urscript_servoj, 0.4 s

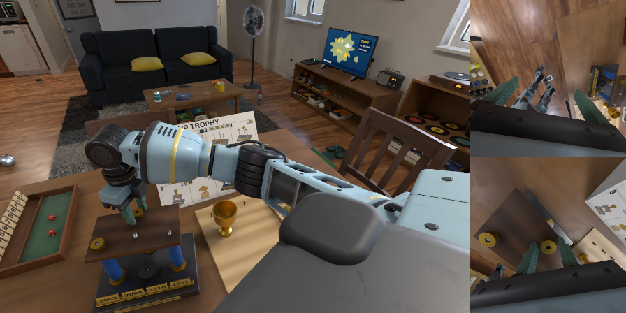R joints 85 22 -64 73 65 -100 14, 574 -163 945, 0 0 -100, 49 -87 0, 39. L joints 140 62 -87 130 -57 104 -67, 298 261 1200, 0 1 -100, 64 -77 -1, 110. Torso joints 479. Base. Head -46 37. Camera 123 -63 1415, 56 -57 -60, -72 -70 0
servoj([1.4772, 0.3877, -1.1122, 1.2663, 1.1391, -1.7432, 0.2447]) # right
rq_move(164) # right
servoj([2.4361, 1.0869, -1.5207, 2.2772, -0.9928, 1.8172, -1.1780]) # left
rq_move(0) # left
set_torso([0.479])
set_base([0.000, 0.000, 0.0000])
set_head([-0.8001, 0.6413])

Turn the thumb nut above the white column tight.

servoj([1.5260, 0.4085, -1.2079, 1.2674, 1.2104, -1.6892, -0.6321]) # right
servoj([2.4346, 1.0870, -1.5218, 2.2774, -0.9940, 1.8163, -1.1785]) # left
set_base([0.000, 0.000, 0.0001])
